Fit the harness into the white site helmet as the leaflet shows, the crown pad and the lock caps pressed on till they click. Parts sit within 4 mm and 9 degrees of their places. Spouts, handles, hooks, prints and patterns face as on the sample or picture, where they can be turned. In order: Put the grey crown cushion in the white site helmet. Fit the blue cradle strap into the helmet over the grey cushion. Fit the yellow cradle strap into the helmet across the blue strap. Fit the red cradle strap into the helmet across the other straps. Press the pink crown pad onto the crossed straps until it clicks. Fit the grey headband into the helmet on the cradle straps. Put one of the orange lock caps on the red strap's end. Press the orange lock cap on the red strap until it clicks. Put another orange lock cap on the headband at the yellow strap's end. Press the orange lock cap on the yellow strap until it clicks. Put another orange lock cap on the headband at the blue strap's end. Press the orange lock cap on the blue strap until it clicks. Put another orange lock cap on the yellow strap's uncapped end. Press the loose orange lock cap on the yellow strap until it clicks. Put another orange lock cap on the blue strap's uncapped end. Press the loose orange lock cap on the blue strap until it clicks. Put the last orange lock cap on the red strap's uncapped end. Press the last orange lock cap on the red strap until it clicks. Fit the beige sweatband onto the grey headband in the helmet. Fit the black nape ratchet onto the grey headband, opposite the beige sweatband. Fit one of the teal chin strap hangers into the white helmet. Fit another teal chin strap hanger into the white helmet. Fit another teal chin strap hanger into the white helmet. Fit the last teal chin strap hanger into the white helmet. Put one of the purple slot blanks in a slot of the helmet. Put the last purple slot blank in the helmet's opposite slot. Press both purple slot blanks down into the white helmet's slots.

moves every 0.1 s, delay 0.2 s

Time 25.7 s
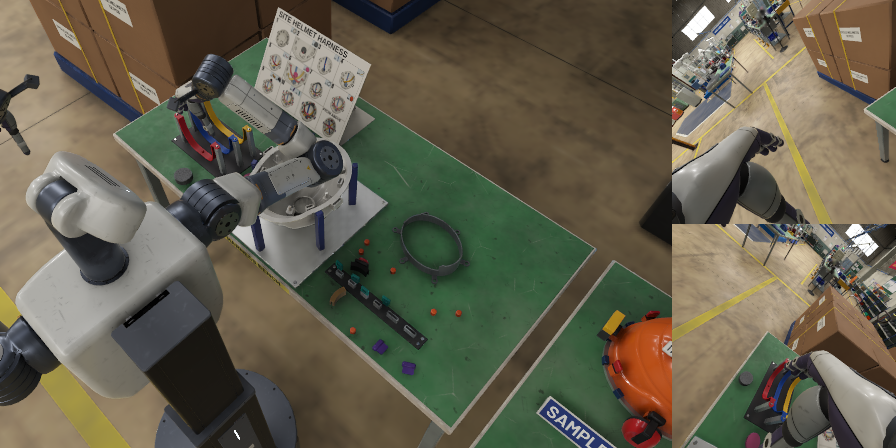C555 R409747507500600500428500569096t515488623i521606624m504606625r487607622l472604602e486754476 L305738484500600500572500431096t515512623i521394624m504394625r487393622l472396602e295721395

hold
B500500498
B500500493
B499500486
B498500479
B498500472
B498500465
B498500458
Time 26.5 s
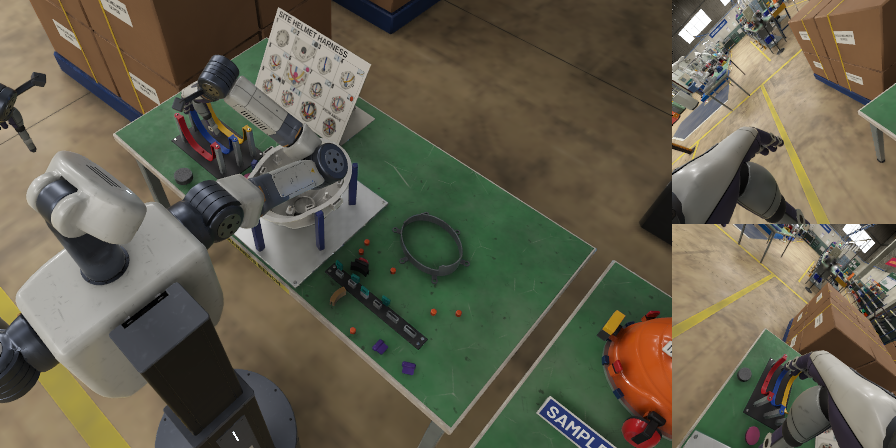C555 R414747506500600500430500572096t515488623i521606624m504606625r487607622l472604602e490754473 L309738487500600500570500429096t515512623i521394624m504394625r487393622l472396602e296721398

B497500452
B496499447
B495499441
B495499435
B495499431
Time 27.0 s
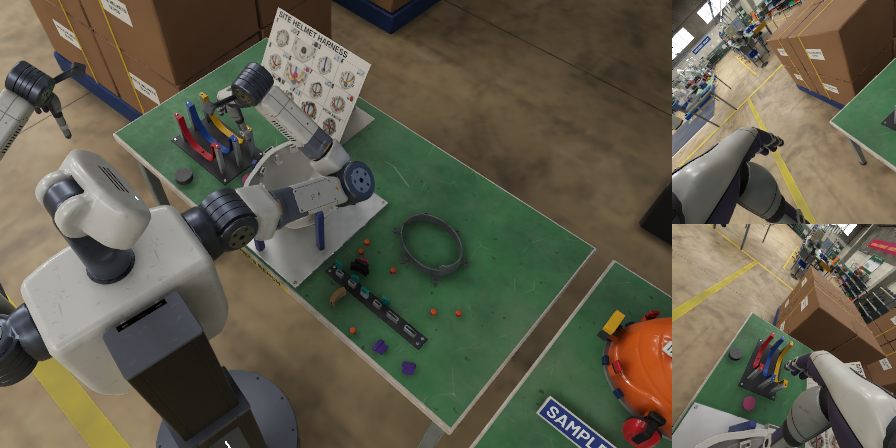C555 R437747503500600500442500582096t515488623i521606624m504606625r487607622l472604602e507754458 L330738500500600500558500419096t515512623i521394624m504394625r487393622l472396602e304721414

B495499426
B494498423
B494497420
B494497418
B494497415
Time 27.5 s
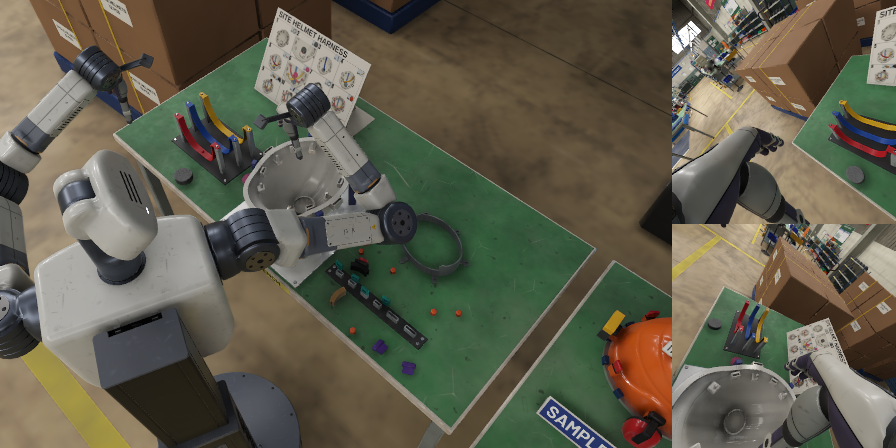C555 R473747489500600500465500594096t515488623i521606624m504606625r487607622l472604602e530754428 L370738514500600500536500407096t515512623i521394624m504394625r487393622l472396602e322721437

B494496412
B494495412
B494495412
B494495411
B495495412
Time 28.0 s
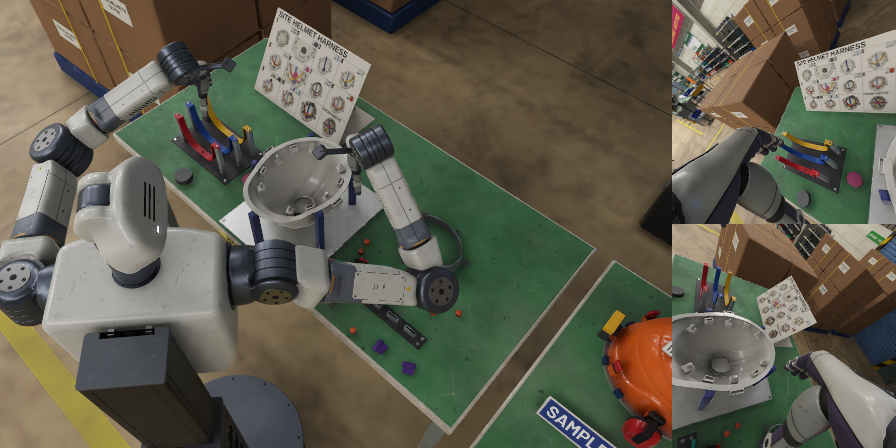C555 R512747462500600500495500600096t515488623i521606624m504606625r487607622l472604602e547754387 L421738517500600500506500400096t515512623i521394624m504394625r487393622l472396602e352721458

B496494414
B496494415
B496495417
B497495420
B498495425
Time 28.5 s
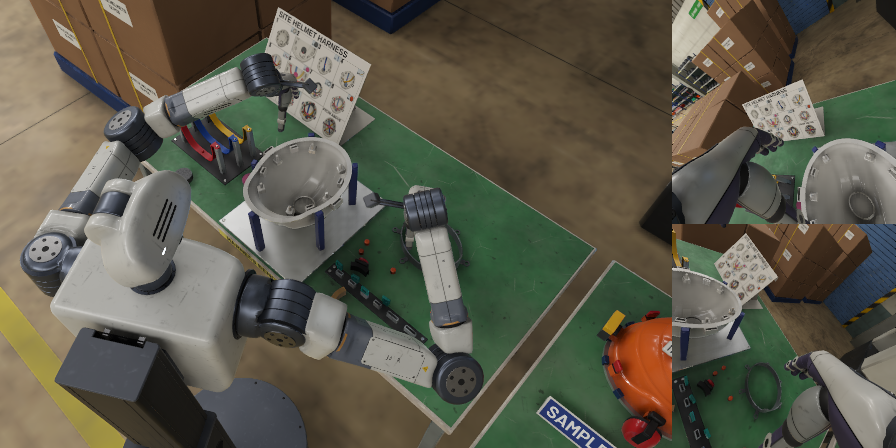C555 R542747424500600500526500597096t515488623i521606624m504606625r487607622l472604602e552754341 L472738504500600500474500403096t515512623i521394624m504394625r487393622l472396602e389721470

B498495429
B498495433
B499495438
B499496444
B499497449
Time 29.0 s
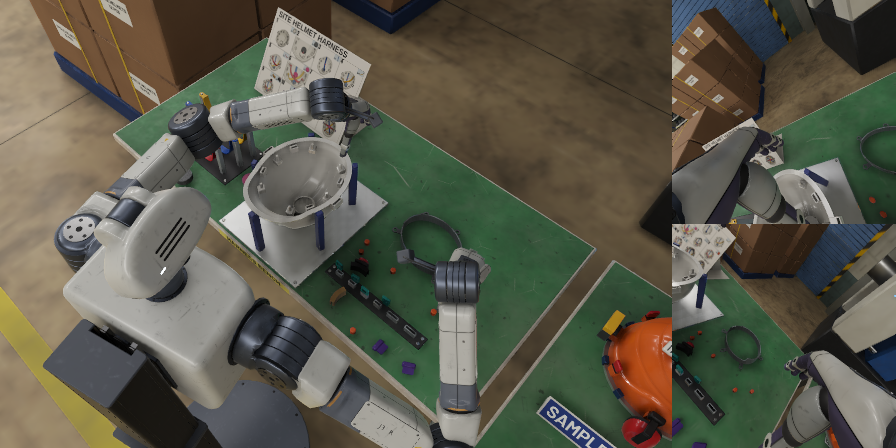C555 R557747386500600500551500586096t515488623i521606624m504606625r487607622l472604602e545754304 L512738482500600500449500414096t515512623i521394624m504394625r487393622l472396602e422721471

B500497455
B500497462
B499498469
B500499475
B500499482
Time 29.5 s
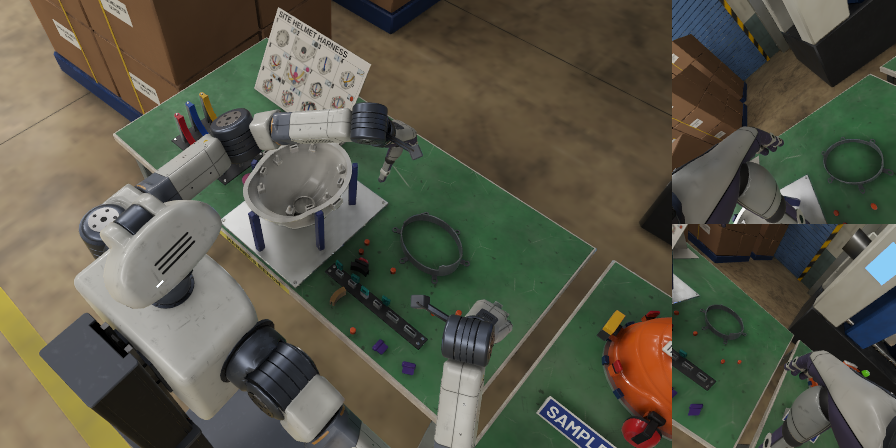C555 R562747360500600500565500576096t515488623i521606624m504606625r487607622l472604602e535754281 L534738462500600500435500424096t515512623i521394624m504394625r487393622l472396602e444721468

B500499489
hold
hold
hold
hold
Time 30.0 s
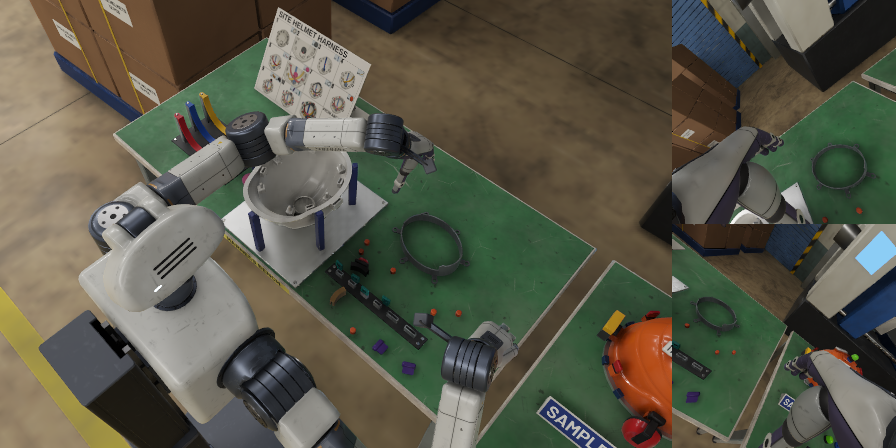C555 R563747351500600500570500572096t515488623i521606624m504606625r487607622l472604602e531754274 L541738455500600500431500428096t515512623i521394624m504394625r487393622l472396602e451721466

hold
hold
hold
hold
Li501500500r500513502l500503502
Li502500500m501500500r500540494l502524507
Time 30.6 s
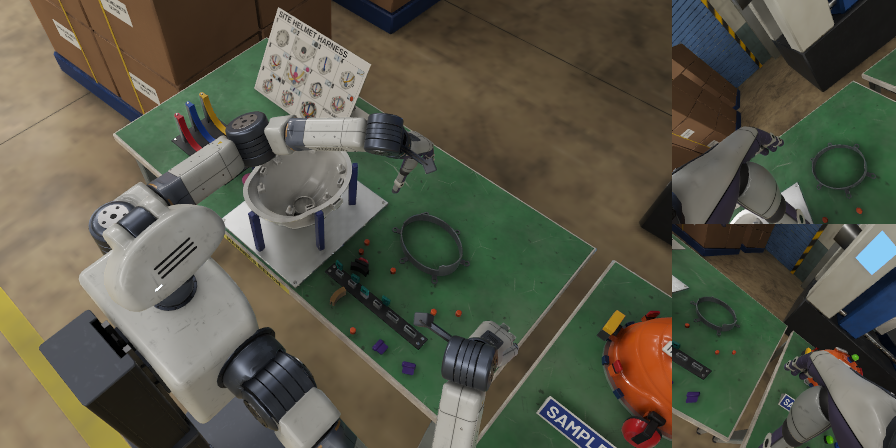C555 R563747351500600500569500572096t515488623i521606624m504606625r487607622l472604602e531754274 L541738455500600500431500428096t515512623i521394624m504394625r487393622l472396602e451721466

Li502500500m502500500r502561468l506556494
Lr503551450l507561465
Lr502524453l504538454
Lr501505474l501510464
Ll500500488
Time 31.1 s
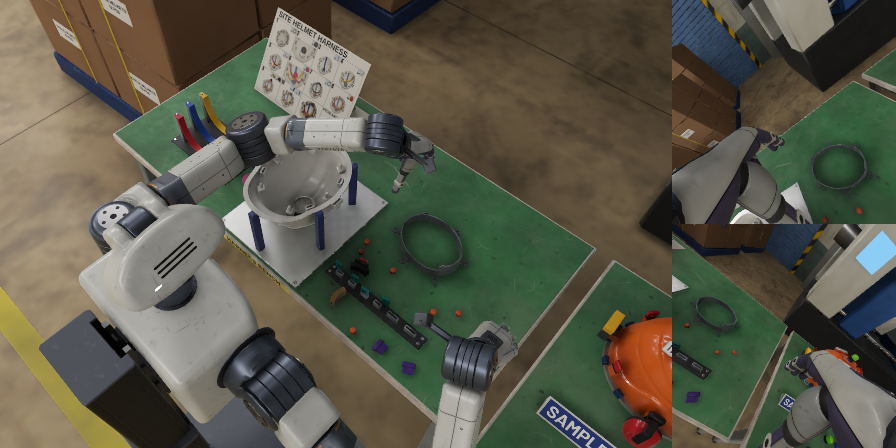C555 R563747351500600500570500572096t515488623i521606624m504606625r487607622l472604602e531754274 L540738455500600500431500428096t515512623i523394624m506394625r489455592l477452596e451721466

Lt500498501i501503501m500502500l501499495
L494503507500502500500t500488501i501515501m500512500
L485506516500504500500
L474511529500506500500t500487501i500511500m500512500
L465514538500508500500t500494501i499500500m500503500r500499499
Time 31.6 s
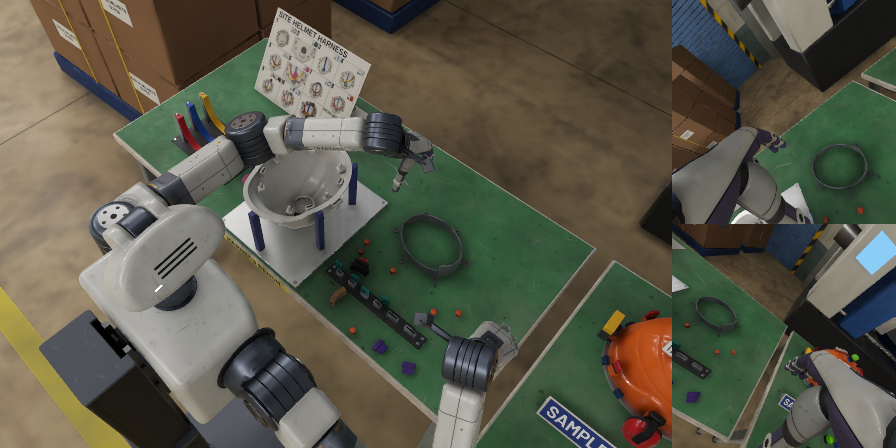C555 R563747351500600500570500572096t515488623i521606624m504606625r487607622l472604602e531754274 L540738455500600500430500429095t515508624i524400626m506398625r490460567l479462560e450721466

L460517543500510500500t500498500i500501500m500501500
L458517543500511500500t500494500i500504500m500503500l500500499e448517530
L458517542500511500500t500480499i500511500m500510499r500500498l500500498e446515526
L458516541500510500500t500501500i500501500m500501500r500500499l500500499e444513522
L457517541499510500500t500505500i500497500m501500500r500500501l500500501
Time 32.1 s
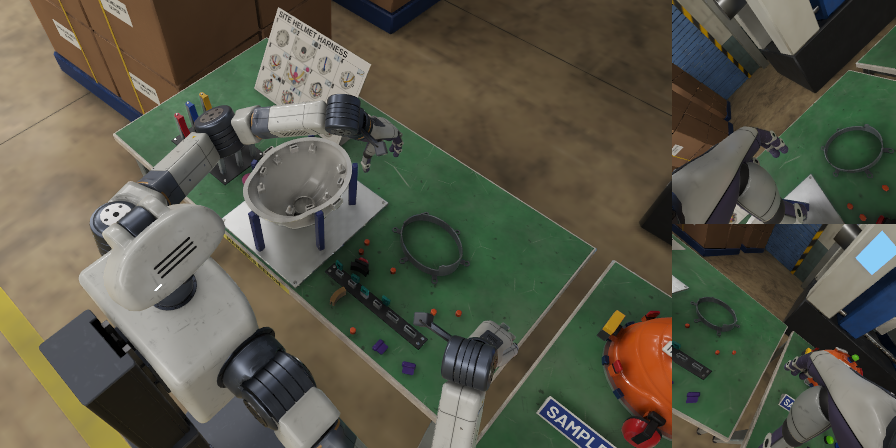C555 R563747351500600500569500572096t515488623i521606624m504606625r487607622l472604602e531754274 L521746474500600500420500440069t515494625i524412626m506409625r490460566l479461559e431729480

L456518541499511500500
L455518540500511500500
L455517537500511500500
L454517536500510500500
L452518535500511500500
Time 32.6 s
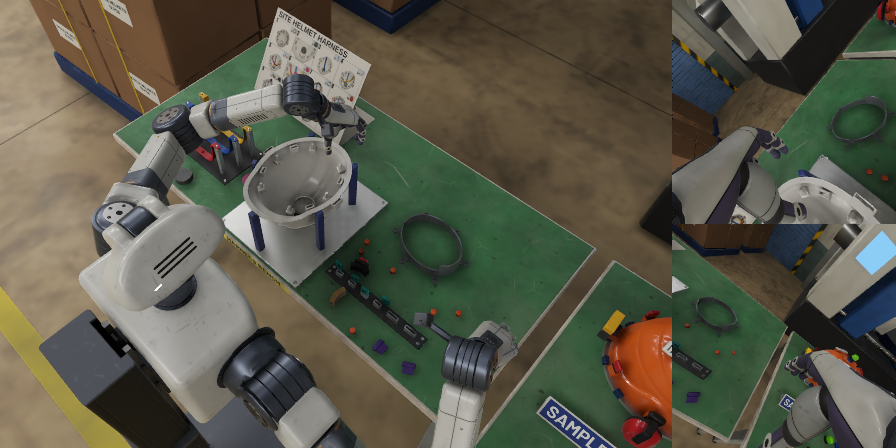C555 R563747351500600500569500572096t515488623i521606624m504606625r487607622l472604602e531754274 L500754493500600500410500456069t515495625i524411626m507411625r490460566l478461560e403736487

L450519533500511501500
L449518531500511501500
L449518529500511500500
L448518527500511500500
L447518525500511500500e455493489
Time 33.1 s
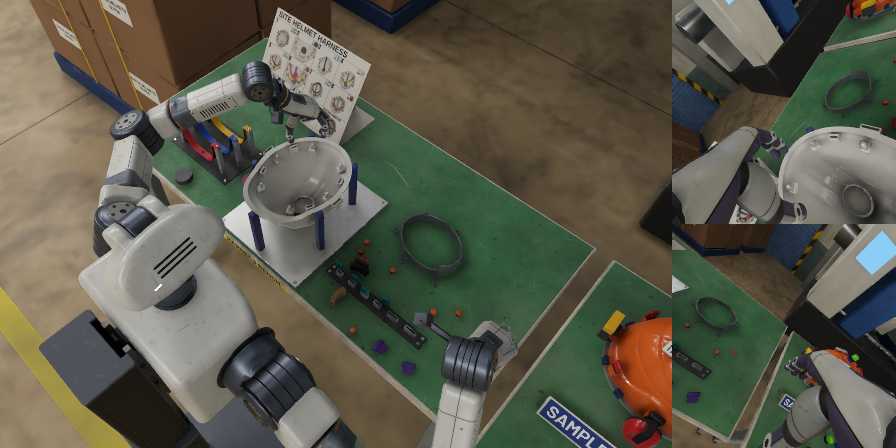C555 R563747351500600500569500572096t515488623i521606624m504606625r487607622l472604602e531754274 L476763509500600500404500473069t515495625i524411626m507411625r490460566l478461560e378739486

L445518524500511500500
L445518521500511500500
L443518519500511500500
L444517516500511500500
L443518515500511501500
